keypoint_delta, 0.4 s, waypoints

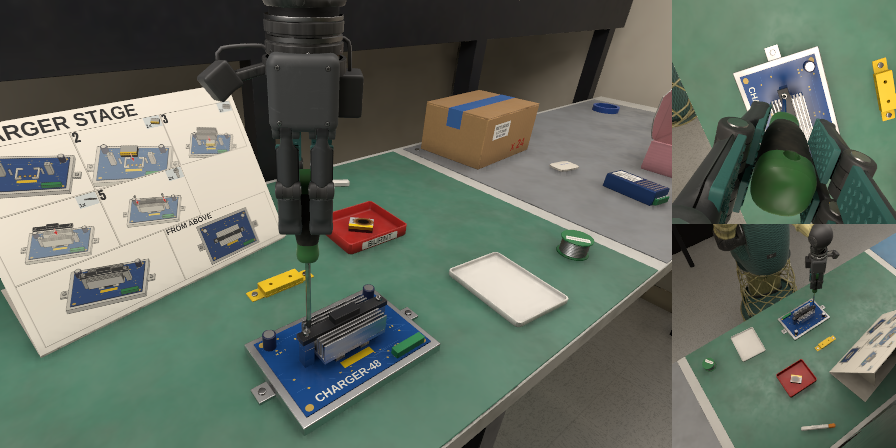R -25 199 372, 0 100 1, -3 -1 100, 31. Base. Camera 440, 1 51 86, 100 -3 0

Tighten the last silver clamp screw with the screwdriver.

R501500501531499523466499470 B500500500
